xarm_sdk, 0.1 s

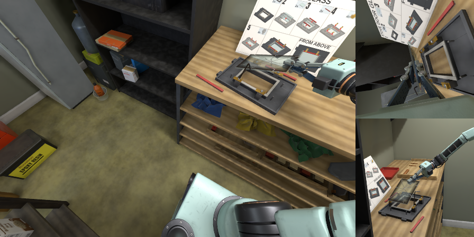R 609 34 1027, 61 72 -34, -9 -36 -93, 4. Base. Head 30 58. Camera -20 170 1392, 46 27 -85, 51 -86 0
arm.set_servo_cartesian([608.5, 34.1, 1026.8, -110.3, -9.0, -36.8])
arm.set_gripper_position(28)
base.move(0.0, 0.0, 0.0)
head.move(30.4, 58.1)

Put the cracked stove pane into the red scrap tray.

arm.set_servo_cartesian([608.2, 34.0, 1027.7, -109.7, -8.8, -36.9])
arm.set_gripper_position(1)
base.move(0.5, -3.2, 0.0)
